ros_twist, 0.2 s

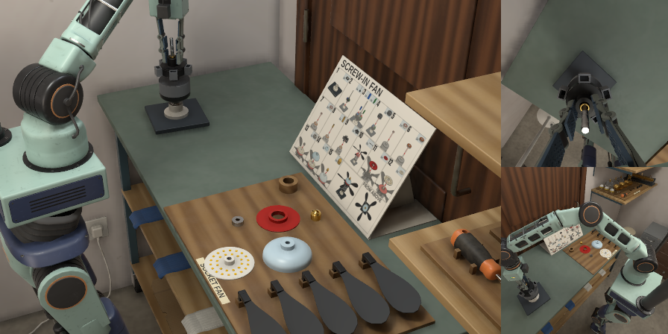R 488 414 205, 0 -1 -100, 71 -70 0, 29. Base. Camera -299 -1432 1122, 41 73 -54, 87 -49 -1

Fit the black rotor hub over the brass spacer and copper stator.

twist: {linear: {x: 0.000, y: 0.000, z: 0.000}, angular: {x: 0.00, y: 0.00, z: 0.00}}
gripper: {position: 0.000}
cmd_vel: {linear: {x: 0.000, y: 0.000}, angular: {z: 0.00}}
